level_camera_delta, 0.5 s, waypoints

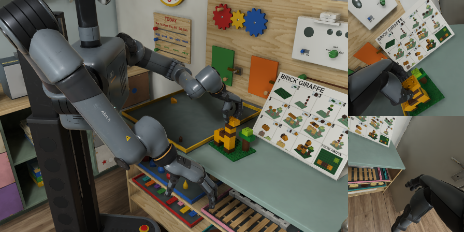R 35 593 672, 0 100 0, 99 0 -12, 96, tips 17 -13 122, 29 106 123, 6 107 125, -18 107 121. L 220 606 1123, 3 100 0, -84 2 -54, 25, tips 17 -24 123, 25 -66 124, 6 -66 124, -14 -43 56. Base. Camera 1464, -1 47 89, 100 1 0

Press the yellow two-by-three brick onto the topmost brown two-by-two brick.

R501500500500500500500t500500500 L500500500500500501502t500501500i500498500m500498500r500500500 B500500500
